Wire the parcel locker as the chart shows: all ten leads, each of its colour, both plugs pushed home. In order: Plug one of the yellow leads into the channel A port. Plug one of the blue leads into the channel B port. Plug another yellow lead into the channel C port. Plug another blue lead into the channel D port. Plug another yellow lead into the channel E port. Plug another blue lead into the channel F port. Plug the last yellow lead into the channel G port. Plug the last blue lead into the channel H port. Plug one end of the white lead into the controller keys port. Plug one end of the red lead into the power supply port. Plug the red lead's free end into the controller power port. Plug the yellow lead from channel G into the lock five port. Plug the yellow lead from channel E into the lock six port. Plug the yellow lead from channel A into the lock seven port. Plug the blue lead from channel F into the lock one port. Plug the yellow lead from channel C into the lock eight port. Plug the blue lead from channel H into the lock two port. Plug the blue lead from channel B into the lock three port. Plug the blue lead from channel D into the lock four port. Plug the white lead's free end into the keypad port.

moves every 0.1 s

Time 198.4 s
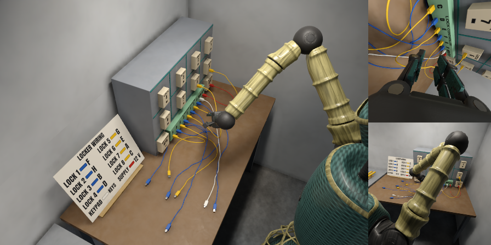C545 R538772527481569570489428568032e631656528

R488505471487485498500e513507515
R488505472487485497500e511509515
R487506473488485496500e508510514
R486506473488485496500e505511513
R486506474489485496500e503512513
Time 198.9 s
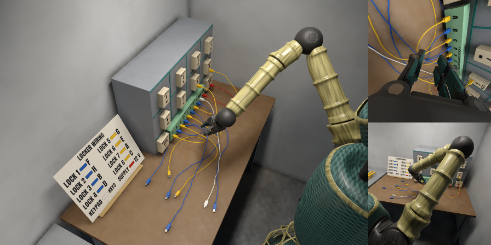C545 R531775512470584546465445576032e635660535

R486505474490484495500e500513512
R485506474490484495500
R484506476490484494500
R483505476491483494500
R482506477492483494500e487518508
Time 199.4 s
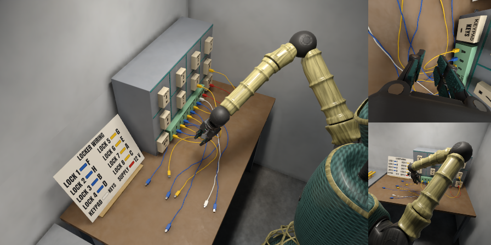C545 R523778498470593523437463568032e632666539

R481506477493483494500e484520508
R479506479494483494500e481521506
R477507481495483493500e478522503
R476507483495483493500
R474507486496483494500
